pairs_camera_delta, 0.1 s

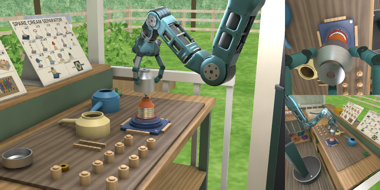R 6 -62 1350, -7 94 35, 49 33 -81, 71, tips 0 -43 152, 39 22 152, -37 22 152. Base. Camera 491, 0 -97 -26

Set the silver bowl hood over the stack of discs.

position x=+8 y=+1 z=+6 rotation rx=+0.6 ry=+1.6 rz=+0.4 grip=-15 thumb thumb_x=+0 thumb_y=+12 thumb_z=-3 index index_x=-15 index_y=-9 index_z=-4 middle middle_x=+13 middle_y=-8 middle_z=-3
